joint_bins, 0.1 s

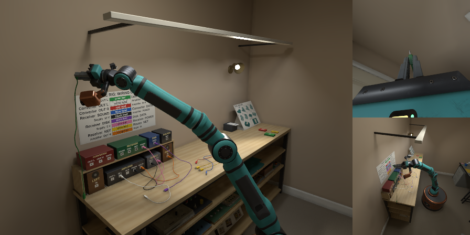R joints -39 24 32 -28 34 -113, 833 540 684, 92 40 4, 31 -65 -69, 10. Camera -101 1122 733, 55 -80 -24, -82 -57 -1

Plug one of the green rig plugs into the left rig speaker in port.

128 128 128 128 128 128 0
